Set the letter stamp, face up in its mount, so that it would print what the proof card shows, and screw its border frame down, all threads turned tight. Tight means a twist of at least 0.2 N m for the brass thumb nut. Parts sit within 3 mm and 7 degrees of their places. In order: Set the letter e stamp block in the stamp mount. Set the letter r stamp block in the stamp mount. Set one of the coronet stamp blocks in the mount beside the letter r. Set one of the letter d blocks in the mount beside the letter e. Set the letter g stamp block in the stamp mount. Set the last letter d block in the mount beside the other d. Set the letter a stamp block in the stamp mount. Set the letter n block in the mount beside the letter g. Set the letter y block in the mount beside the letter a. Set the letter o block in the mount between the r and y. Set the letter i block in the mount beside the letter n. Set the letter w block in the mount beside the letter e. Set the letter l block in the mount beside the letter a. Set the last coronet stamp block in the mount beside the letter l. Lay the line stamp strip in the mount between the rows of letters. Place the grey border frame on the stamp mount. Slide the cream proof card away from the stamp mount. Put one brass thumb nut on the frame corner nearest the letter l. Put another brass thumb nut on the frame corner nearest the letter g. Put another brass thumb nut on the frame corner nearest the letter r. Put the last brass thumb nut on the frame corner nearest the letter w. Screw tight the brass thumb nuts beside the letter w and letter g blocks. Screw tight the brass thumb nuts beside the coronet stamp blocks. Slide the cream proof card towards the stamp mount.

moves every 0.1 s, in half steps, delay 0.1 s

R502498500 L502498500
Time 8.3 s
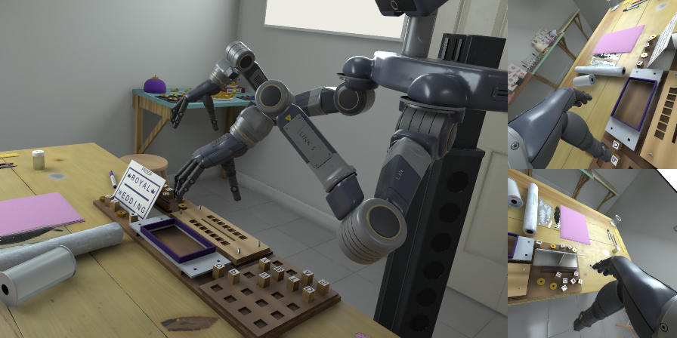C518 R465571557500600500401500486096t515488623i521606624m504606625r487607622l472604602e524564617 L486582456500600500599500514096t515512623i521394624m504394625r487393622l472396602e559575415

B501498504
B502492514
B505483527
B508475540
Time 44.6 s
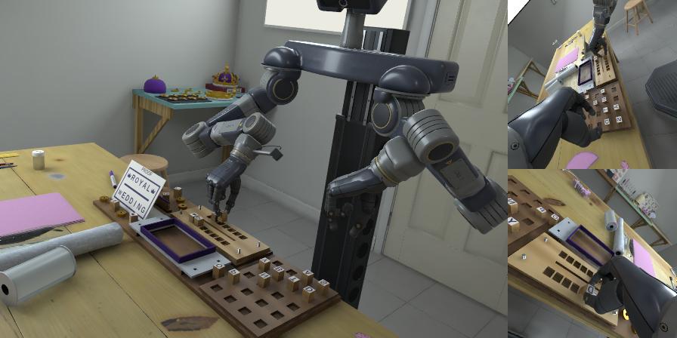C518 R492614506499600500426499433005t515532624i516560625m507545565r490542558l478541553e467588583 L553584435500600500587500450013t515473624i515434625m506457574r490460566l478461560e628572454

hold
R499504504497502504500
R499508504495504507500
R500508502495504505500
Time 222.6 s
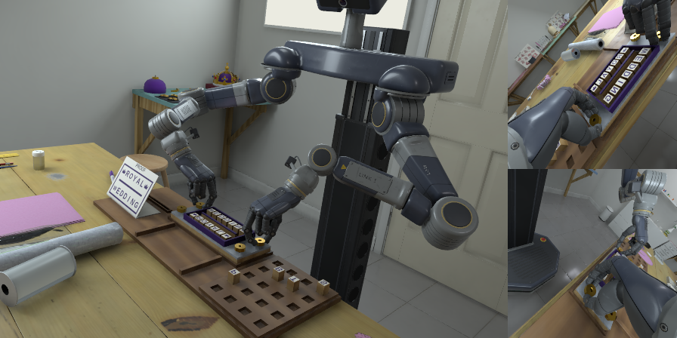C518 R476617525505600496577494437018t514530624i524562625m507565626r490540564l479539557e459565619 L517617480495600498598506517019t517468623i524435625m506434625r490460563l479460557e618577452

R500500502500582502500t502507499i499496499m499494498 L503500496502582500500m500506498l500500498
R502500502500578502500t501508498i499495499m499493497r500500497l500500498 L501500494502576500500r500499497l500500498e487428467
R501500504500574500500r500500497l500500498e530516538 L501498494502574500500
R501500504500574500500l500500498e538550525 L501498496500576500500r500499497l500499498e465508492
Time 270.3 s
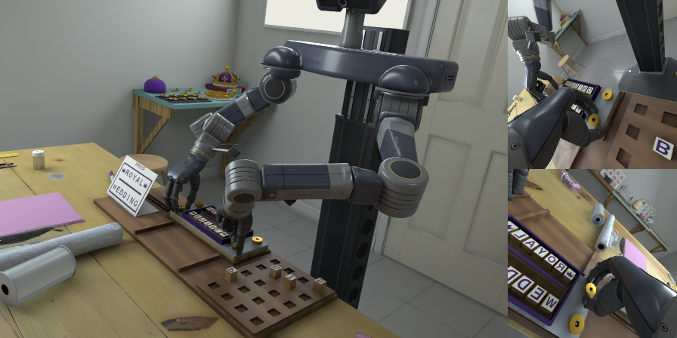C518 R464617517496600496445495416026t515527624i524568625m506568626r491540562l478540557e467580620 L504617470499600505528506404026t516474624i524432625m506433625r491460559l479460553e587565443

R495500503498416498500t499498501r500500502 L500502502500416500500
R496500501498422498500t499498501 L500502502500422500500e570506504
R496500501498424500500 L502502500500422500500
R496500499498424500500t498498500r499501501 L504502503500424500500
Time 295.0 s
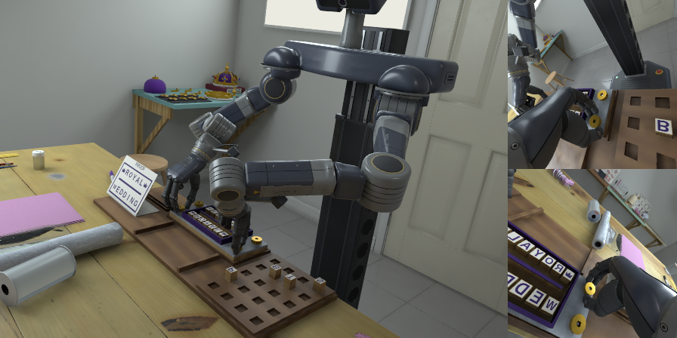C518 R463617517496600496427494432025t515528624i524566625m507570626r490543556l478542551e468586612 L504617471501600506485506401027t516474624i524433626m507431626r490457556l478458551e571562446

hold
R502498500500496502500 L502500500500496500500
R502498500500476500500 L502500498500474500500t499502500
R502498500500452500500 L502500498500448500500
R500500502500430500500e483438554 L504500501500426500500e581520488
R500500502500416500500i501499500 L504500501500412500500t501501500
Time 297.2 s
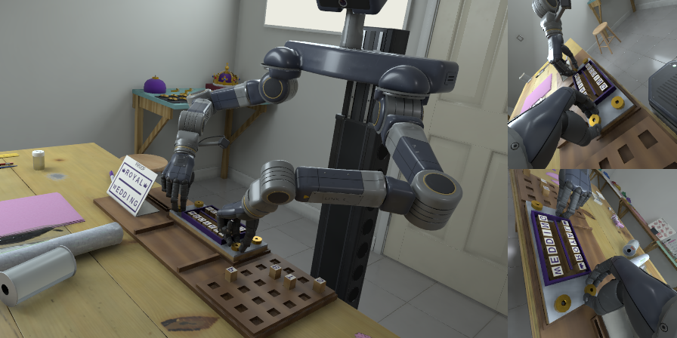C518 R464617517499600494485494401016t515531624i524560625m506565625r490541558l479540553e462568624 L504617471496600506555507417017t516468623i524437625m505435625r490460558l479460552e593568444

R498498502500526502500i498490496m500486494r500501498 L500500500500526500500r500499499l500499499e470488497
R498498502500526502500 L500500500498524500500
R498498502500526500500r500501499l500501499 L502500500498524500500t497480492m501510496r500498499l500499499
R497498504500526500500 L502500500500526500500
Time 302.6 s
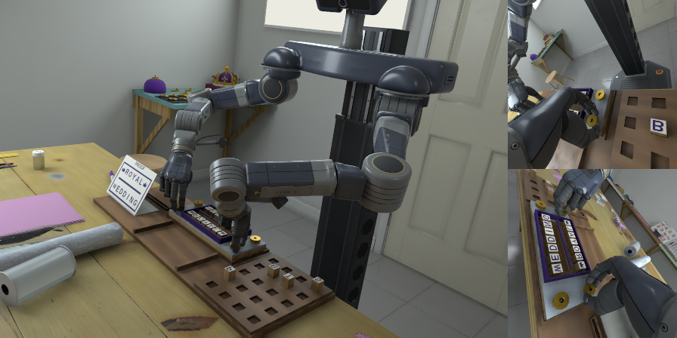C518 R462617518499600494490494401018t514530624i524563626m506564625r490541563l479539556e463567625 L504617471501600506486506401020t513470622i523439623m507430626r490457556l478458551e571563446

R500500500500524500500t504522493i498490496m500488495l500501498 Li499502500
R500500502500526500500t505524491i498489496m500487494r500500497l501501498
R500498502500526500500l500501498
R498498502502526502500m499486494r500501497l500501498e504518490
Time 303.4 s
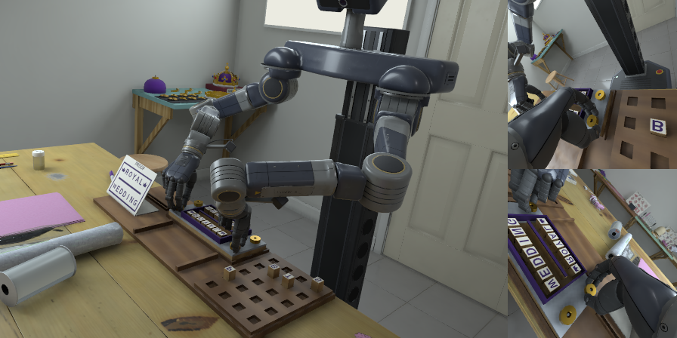C518 R463617518497600494453494412016t513532623i524562625m506565626r490542557l479541552e466577622 L504617471501600506486506401020t513470622i523439624m508430626r490457556l478458551e571562446

hold
Li500502500
Lm500503499
R498498502502502502500
R500498502502510502500t507522492i498489496r500501500
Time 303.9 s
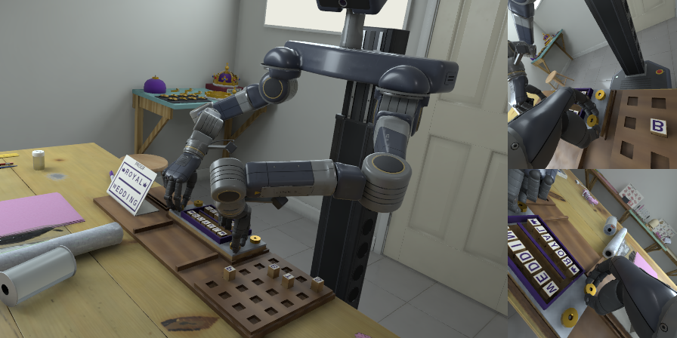C518 R463617518497600494451494413016t513532624i524562625m506565626r490542556l478542551e466578621 L504617471501600506486506401020t513470622i524439624m508431625r490457556l478458551e571562446

R500498502500518500500
R499498504500522500500
R499498504500524500500
R500500502500524500500e500514478
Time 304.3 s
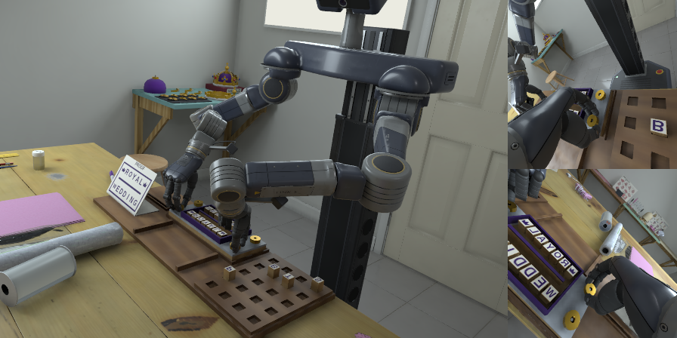C518 R463617518496600495440494420016t513532623i525562625m506565626r490543556l478542551e467582618 L504617471501600506486506401020t513470622i524439624m508431625r490457556l478458551e571562446

R500500502500524502500 Lm499502500
R500498502500524502500t509522492m500485493
R500498502502524500500 Li499501499
R500500502502516500500
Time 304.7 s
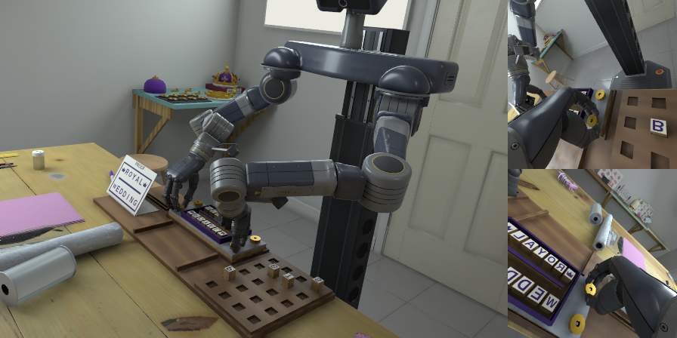C518 R463617518495600495427493432016t512532623i525562625m506565626r490543556l478542551e468585613 L504617471501600506486506401020t513470622i524439624m507430626r490457556l478458551e571562446

Lm500503499
R501498504500502500500t511523491i497489496
hold
R499500504500502500500 Li499502500
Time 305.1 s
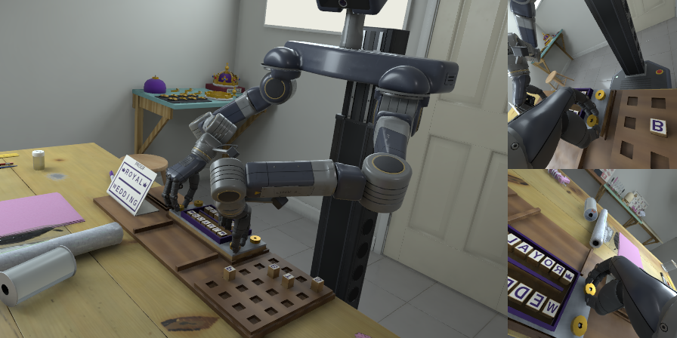C518 R463617518495600496424494435017t512532623i525562625m507565626r490543556l478542551e468586613 L504617470501600506486506401020t513470622i523439624m507431626r490457556l478458551e571562446

R500500502500508500500
R502498502500516500500t512523492i497488496
R502498502500520500500
R502500502500520500500
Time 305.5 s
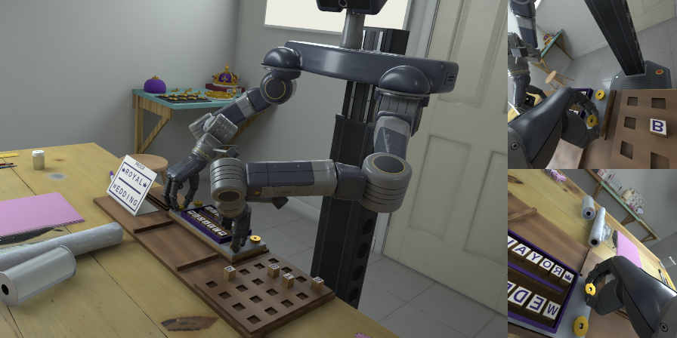C518 R463617518495600496420494441017t512531624i525562625m507565625r490543556l478542551e468587610 L504617471501600506486506401020t513470622i523439624m507431626r490457556l478458551e571562446

R499500504502514500500 Li500502499
Rt501520492m499484492 Lm500503499
Rt495515494m499483492
Rt491510495i499493497m499488495
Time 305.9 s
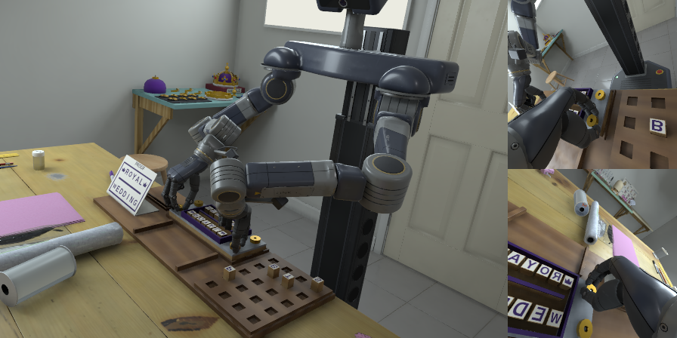C518 R463617517495600497415494447000t528545619i523558624m506562624r490543556l478542551e468588607 L504617470501600506486507401021t513470622i523438624m507430626r490457556l478458551e571562446

R503498509500500500500t491507498i499492498m499488496 Lm500504499
R503496509t492505498i499494498m499490496
R503494509t490494502i499502500m500496498r500500503l501498502
R503490507t491482505i501510501m500504500r500498507l501498507e492490499 Li499503499m500505499
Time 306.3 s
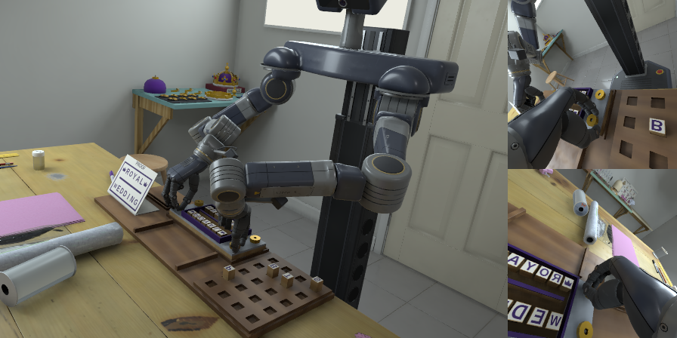C518 R463617518495600496415494447000t527546619i523556624m506562625r490543557l478541552e468588608 L504617471501600507486507401021t513470622i523438624m508429626r490457556l478458551e571563446

R501484506t490479506i501512502m501507501r500498508l500498505 Li499504499
R501484506t489478505i501510502m501507501l500499503
R502490502t488484502r500499503l500500502 L500500498
R502494498t495495500m500501500 Lm500505498
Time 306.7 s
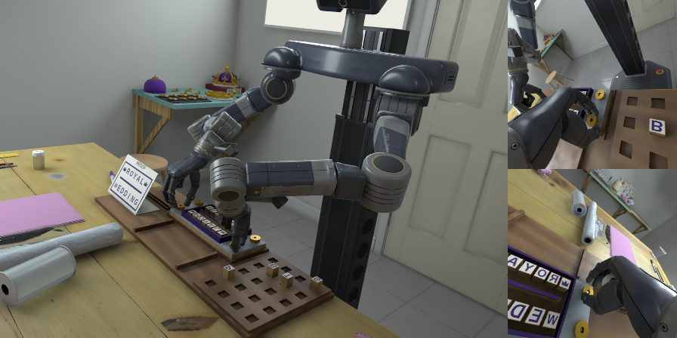C518 R463615519495600497415494448028t517525625i524568626m507568626r490541564l478539557e467587607 L504617471501600506486506401020t513469622i523439624m508430626r490457556l478458551e571562446

Rt499501500r500500501
Rt502504500r500500501l500500501
Lm499505498
Li500504499
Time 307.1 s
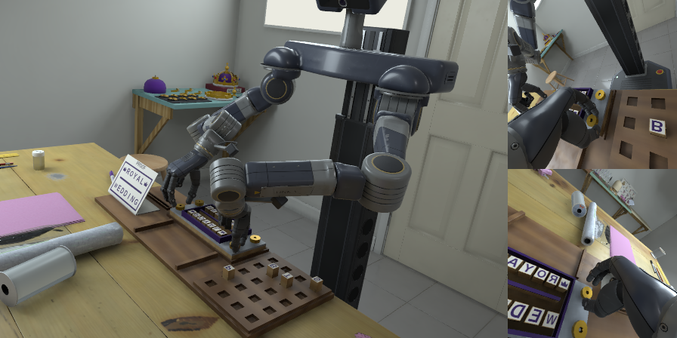C518 R463614518495600497415494447029t514524625i524569626m506569625r490540566l478539559e467587607 L504617471501600506486506401020t513470622i523439624m508430626r490457556l478458551e571563446

hold
hold
R503502505500470500500
R505506509500440500500 Li499503499
R503508509500420500500e497446587 Lm500506499
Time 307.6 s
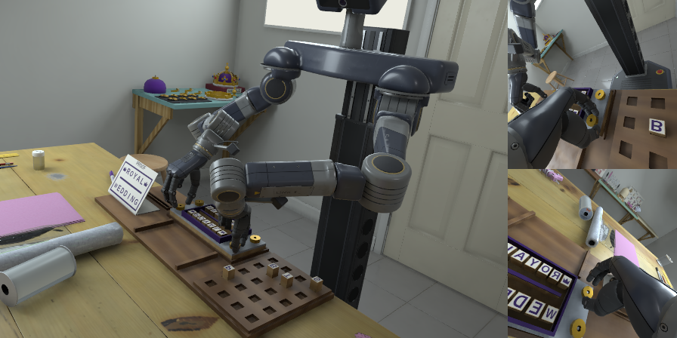C518 R463615519496600496429494430028t515525625i524569626m506569625r490540566l478539559e468584615 L504617471501600506486507401020t513470622i524439624m507430625r490457556l478458551e571563446

R501510504500408500500
R499508504500410500500
R498506502498422500500t500502500i500498500m500499500 Li499502499
R498502500498448500500t500506500i500494500m500495500
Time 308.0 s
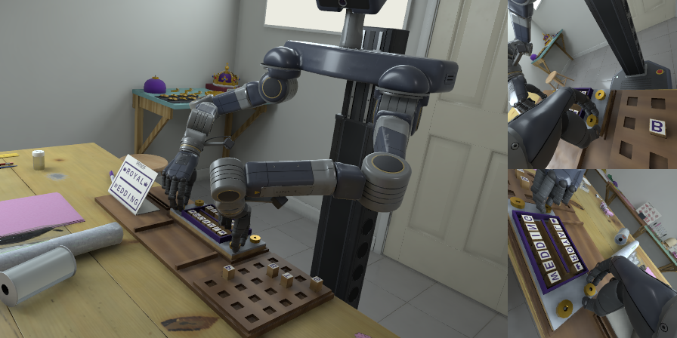C518 R463617520499600495485495401028t515525625i524568626m506568625r490540566l478539559e463568626 L504617471501600506486506401020t513470622i523439624m508430626r490457556l478458551e571562446

R498500500498476500500i500494500 Lm499506498
Rt500506500i500493500m500497500
Rt500502499i500498499
Rt501511497i499494498m500494498r500500499
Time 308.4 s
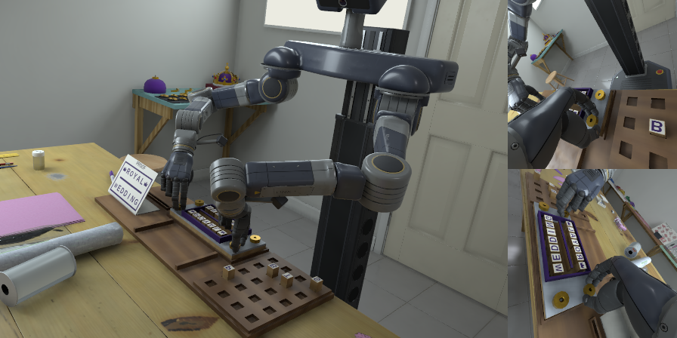C518 R463617519499600494495494400020t515529625i524563626m506566626r490540566l478539559e462565626 L504617471501600506486506401020t513470622i523439624m507430626r490457556l478458551e571562446

Rt502519494i498491497m499490496r500500497l501500497
R500500500500508500500t502525491i498487496m499487495
R500500500500518500500r500500497 Li500502500
R500500500500524500500m500488495r500500497l501501498 Lm500506498
R500500500500524500500l501501498
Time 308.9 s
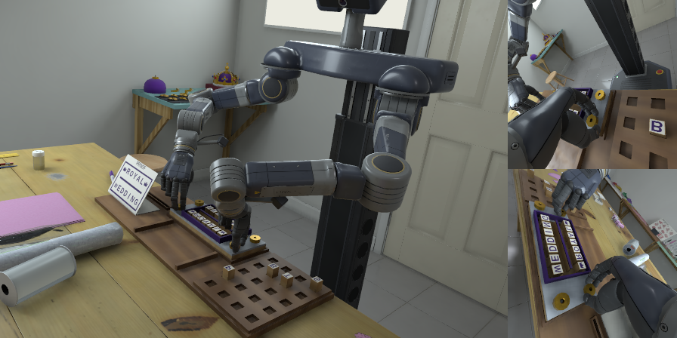C518 R463617519499600494487494401017t514532624i525562625m506564625r490540563l479539556e464568626 L504617471501600506486506401020t513470622i523439624m507430626r490457556l478458551e571562446

R500498500500524502500i497488496r500500497l500501498
R500498500500526502500
R500500500500526500500t506523492m499487495r500501497l500500498
R500500502500526500500 Li500502499
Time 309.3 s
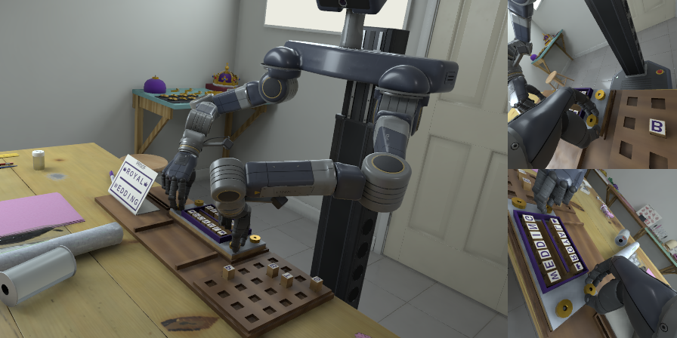C518 R463617519498600494469494405016t511532624i525561625m507565626r490540560l479540554e466573625 L504617471501600506486507401020t513470622i523439624m507430626r490457556l478458551e571562446

R500498502500526500500t509523492m499486494r500501497l500501498e504518489
R500498502500526500500
R500500502502518502500 Lm500507498
R500500502502508502500t511523492r500501499l500501499
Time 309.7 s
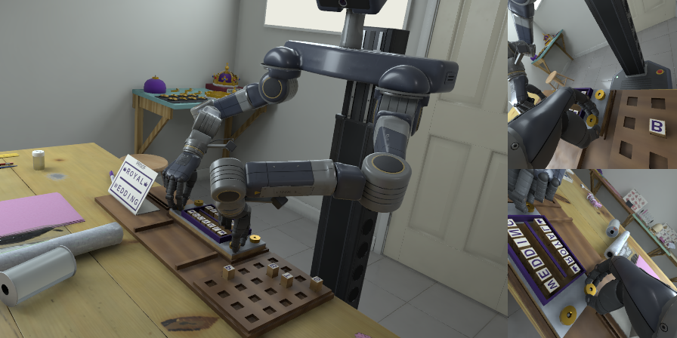C518 R463617519497600494452493412016t512532624i525561625m506566626r490541557l478541552e467577623 L504617471501600506486507401020t513470622i524439624m507430626r490457556l478458551e571562446

hold
R497500506500502500500 Li499501499
Rt503522491r499501499
hold
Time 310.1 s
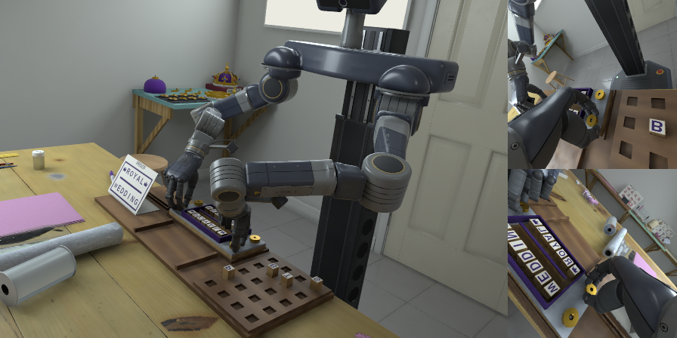C518 R463617519497600494451493413015t517533624i524560625m506566626r490542556l478542551e467578623 L504617471501600506486507401020t513470622i523439624m508430626r490457556l478458551e571562446

R497500504502506500500
R497500504502516500500 Li500502500
R497498504502522500500
R497498506502524500500
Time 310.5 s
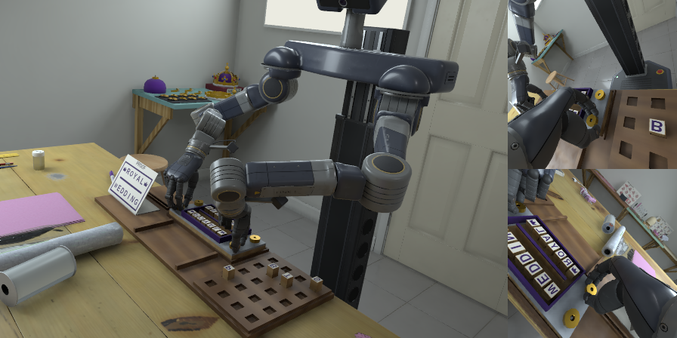C518 R464617519497600495443494418015t515533624i524560625m507567626r490543556l478542551e467580621 L504617471501600506486507401020t513470622i523439624m508430626r490457556l478458551e571562446

R497500506500526502500t505521493m499483493 Lm499507497
R495500505500526502500
R495500507502526500500t499518494m499481492 Lm499508497
R495500507502526500500 Li499502500
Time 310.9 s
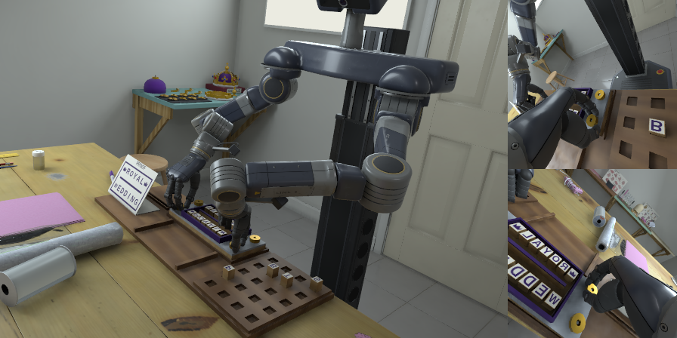C518 R464617518496600494431493428012t519536623i524558625m507567626r490543556l478542551e469585616 L504617471501600507486507401020t513470622i523439624m507430625r490457556l478458551e571562446

R494500509502518500500e495504483 Lm499508498
Ri498494498e495498493
R494500509504504503500
hold
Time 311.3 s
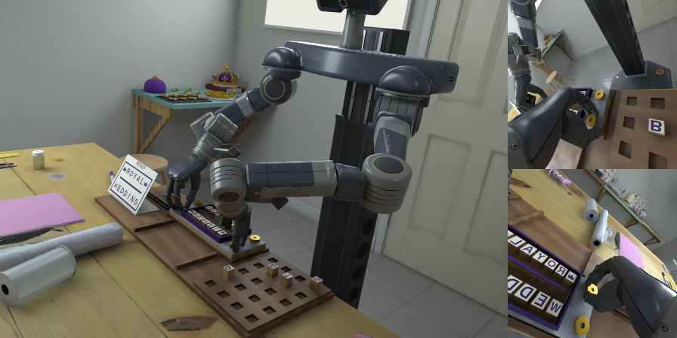C518 R464617518496600495424494435012t518535624i524558625m507568626r490543556l478542551e468586613 L504617471501600507486507401020t513470622i523439624m507430626r490457556l478458551e571563446

Li500502499m500509497
R494500511502502500500
Rt499515494i499495498m499484493
Rt500506498i499498499m499494498
Rt500499500i500501500m500501500
Rt501498500i500502500m500501500
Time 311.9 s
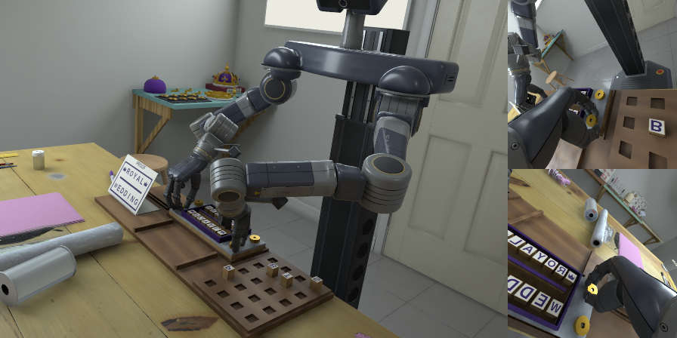C518 R464617519495600495424494435015t517535624i524559625m507569627r490543556l478542551e468586613 L504617471501600507486507401020t513470622i523439624m507430626r490457556l478458551e571563446

Rt500496500i499502500m500502500
Rt500496500i499503499m500503499 Li500501499
Rt499494501i499506500m499502499r500498503l500500502 Lm500509497
Rt498494500i499505499m499499499r500498506l501498505
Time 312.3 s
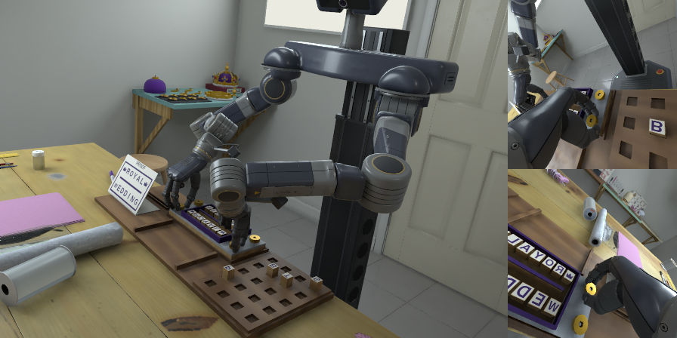C518 R463617519495600496423494436024t517530624i525566625m507573626r490542556l478542551e468586614 L504617471501600506486506401020t513470622i523439623m507431625r490457556l478458551e571563446

Ri499504500m499496500r500499504l501497506 Li499501500m500509498
Rt498498500i499502500m500496500r500501505l500499503
Ri499500500r500500505l500500502
Ri500499500l500500502
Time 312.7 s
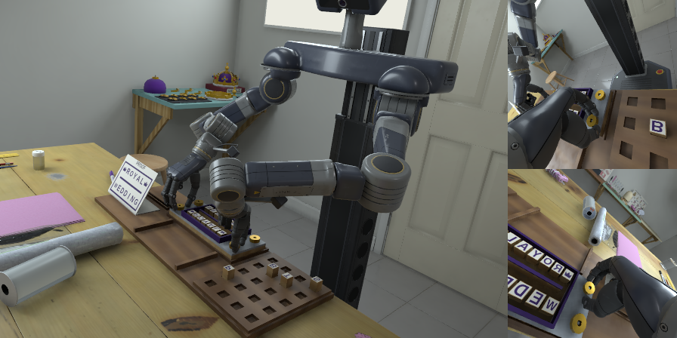C518 R463617520495600496423494436029t515525624i523570625m506569626r490541562l478540556e468586614 L504617471501600506486506401019t513470622i523439624m508431626r490457556l478458551e571563446

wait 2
Ri500499500l501500501 Lm499508497
R502500498
Rt500499500
R502500498l500499501
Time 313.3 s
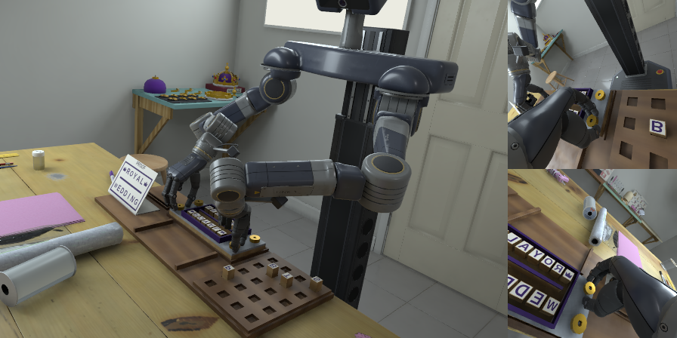C518 R463617520495600496424494436028t515525624i523569625m507569626r490541566l479540559e468586614 L504617471501600506486507401020t513470622i523439624m508431626r490457556l478458551e571563446

hold
Lm499507497
Li501500500
R502496500
R502486500t501500501
R507476505500484500500
R522474516500452500500e497460554 Li499500500
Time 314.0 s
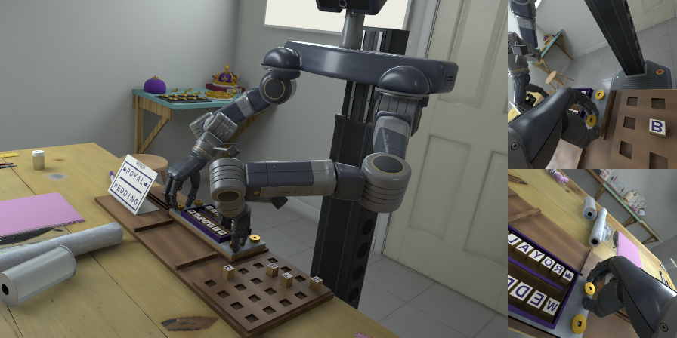C518 R463616519495600496425494434029t515525625i523568625m507569626r490541566l478539559e468585614 L504617471501600506486507401020t513470622i524439624m507430625r490457556l478458551e571563446

R532480528500426500500e502440585
R539490535500410500500t500500499
R539498533500408498500
R533498530500416498500 Li500501500m500508498
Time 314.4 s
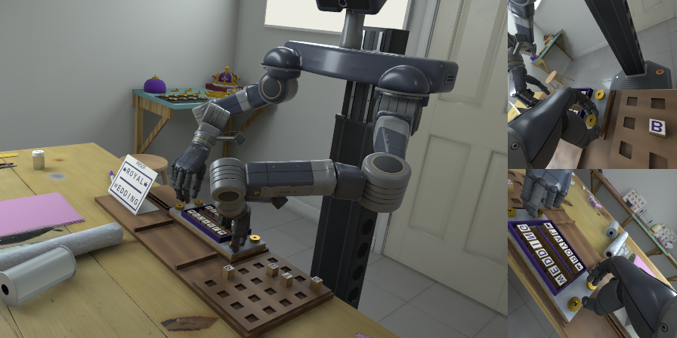C518 R470612526498600495472495404028t515525625i523568625m507569626r490541566l478539559e468569632 L504617471501600506486506401020t513470622i523439624m507431625r490457556l478458551e571563446

R525498522498436500500
R514498511498468500500
hold
R502498498500498498500
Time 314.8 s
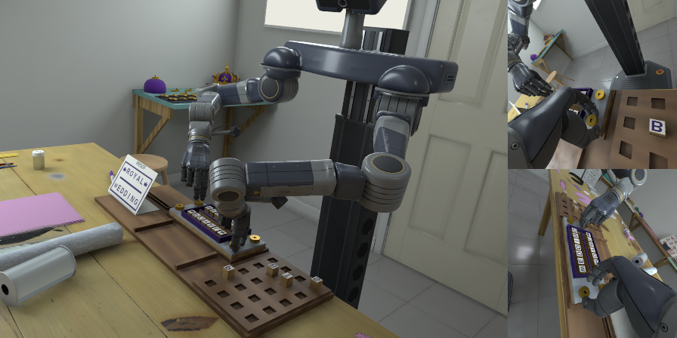C518 R474612529500600494509494401028t515525624i523568625m507569626r490541566l478539559e467562636 L504617471501600506486506401020t513470622i523439624m508431626r490457556l478458551e571563446

hold
R502500500500500500500
L500498498500488500500
R502504500 L495498505498466500500
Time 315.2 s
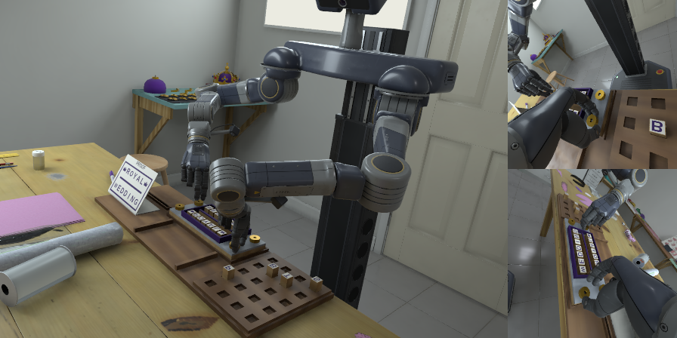C518 R474612529500600494509494401028t515525624i523568625m507569626r490541566l478539559e467562636 L503617471501600506487506401020t513470622i523439624m508431626r490457556l478458551e571563446

R500508500 L491500507498440502500i499501499e555514489
R500512500 L493500505500418502500e583518488
R502514500 L500498502500404502500m499504499
R502516500 L500498498500396502500t500498500e604518498
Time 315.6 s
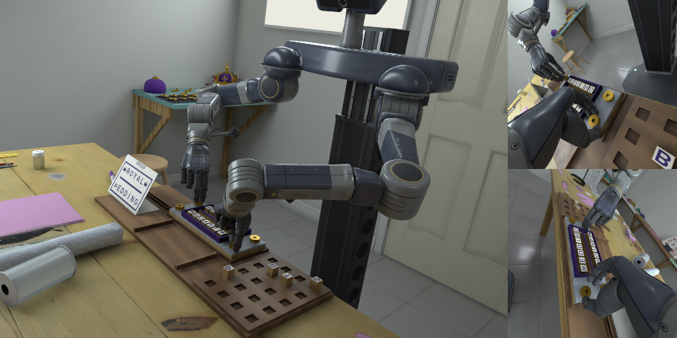C518 R474614529501600494509494401028t515525624i523568625m507569626r490541566l478539559e468564635 L503617473499600505534505406020t513471623i523438624m508434625r490457556l478458551e588567444

R500514500 L498500498500402502500i500503499m498503499
R500510500 L498500498500418502500m499502499
R500508500t500506500i500494500m500494499 L500500498500440502500t503497500i500499500m499505498r500502510l501502509e541492499
R500504500500502500500t500510500i500490500 L502500498502470502500t504487497i499504499m499507497r500502507l501502507
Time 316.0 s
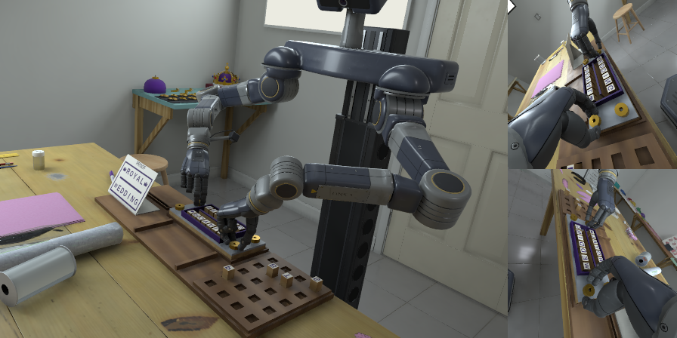C518 R474617529501600494509494401028t515525624i523568625m507568626r490541566l478539559e468565635 L502617473495600503584505445020t513471623i524437624m507434625r490457556l478459551e602567444

Ri500493500m500494499 L502500498502490500500t504478494i498509498m499510497r500500503l501501503
Rt501502500i500500499m500499500 Lt504479493i498510497m499510496r500500497l500500498
Rt502510497i499497498m499495498r500500499l501500499 Lt504479493i498512497m500512496r500500497
Rt503519493i498492497m499491496r500500497l501500497 Lr500500497l500499498
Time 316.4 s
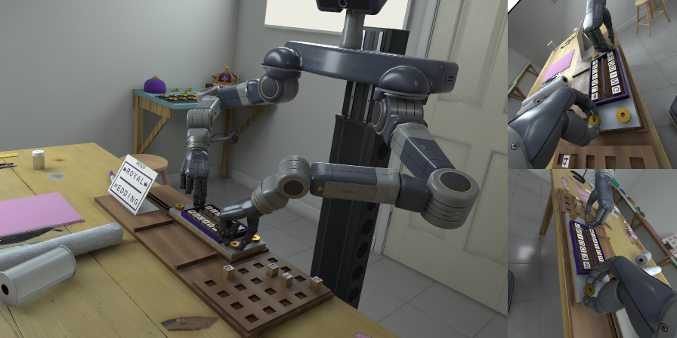C518 R474617529500600494508494401022t514528625i524564625m507565626r490541566l478539559e468565635 L503617473495600503588506452018t513468623i524436624m506435625r490459561l479460555e603567444

R502500500500504500500t504526490i498488496m499488494 L500500500500502502500l501499498
R502498498500512500500r500500497l501501497 L500500500500510502500r500499497l501499498
R502498498498520500500t505526491i498487496m499487495r500500497l501501497 L500500498500518500500
R502498500498522502500t506526491 L500500500500522500500m499511496l500499498
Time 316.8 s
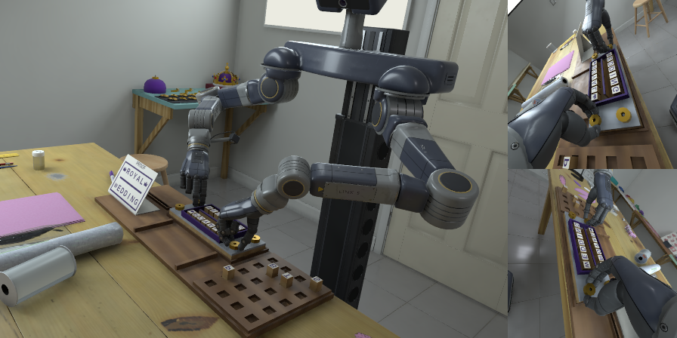C518 R474618529500600495503495400020t512528624i524563625m506563625r490540562l479539556e469567636 L502617472495600503585506447018t514469623i524437625m507436625r490459558l479459553e602567444

R502498500498522502500t508527491i498489497r500500497l500500498 L502500500500522500500
R502498500500524500500t508527490i498488496m500490496r500501497l500500498 L502500500500522500500t502479492i498512496m499510496r499499499
R502498500500524500500 L502500500500522500500
R502498500498524500500e513522496 L502500500500522500500e480496499
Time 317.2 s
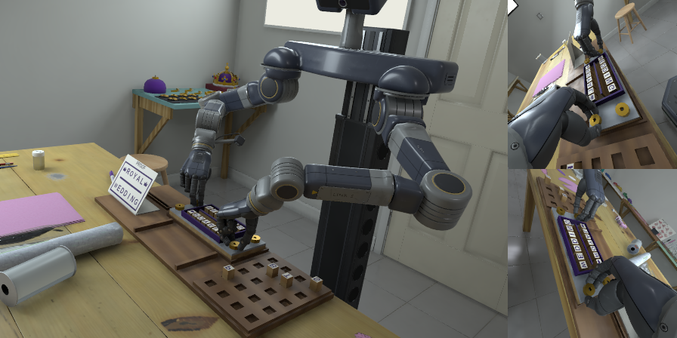C518 R474618529499600495484495401018t510529624i524563625m505562624r490541558l479540553e472572636 L502617472496600504574506432017t516469623i523436625m506437625r490458556l479458551e598568444

R502498500498524500500t511527490r500501498l500501499 L502500502500524500500t499479493m500509497r500499499
R502498500498524500500 L502500502500524500500
R502498500500522500500t514527490l500501499 L502500502500522500500t497479492
R504498499500522500500 L502500500500522500500
